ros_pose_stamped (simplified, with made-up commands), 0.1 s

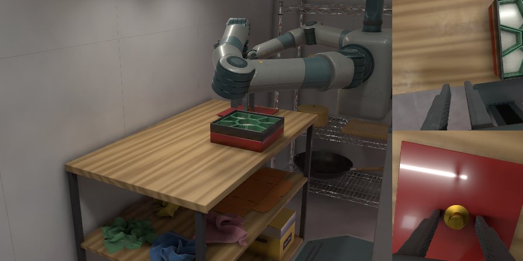R 647 -260 34, 0 0 -100, 2 -100 0, 64. L 420 319 227, 0 0 -100, 1 -100 0, 26. Base. Camera -257 1650 637, 51 -80 -33, -85 -53 -1
right_pose: {position: {x: 0.6471, y: -0.2595, z: 0.0337}, orientation: {x: -1.000, y: -0.011, z: 0.001, w: 0.001}}
right_gripper: {position: 0.0644}
left_pose: {position: {x: 0.4200, y: 0.3192, z: 0.2269}, orientation: {x: 1.000, y: 0.004, z: 0.000, w: 0.001}}
left_gripper: {position: 0.0257}
base: {forward: 0.0000, left: 0.0000, turn_left: 0.000}

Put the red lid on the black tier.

right_pose: {position: {x: 0.6466, y: -0.2589, z: 0.0299}, orientation: {x: -1.000, y: -0.007, z: 0.001, w: 0.001}}
right_gripper: {position: 0.0245}
left_pose: {position: {x: 0.4200, y: 0.3193, z: 0.2269}, orientation: {x: 1.000, y: 0.004, z: 0.000, w: 0.001}}
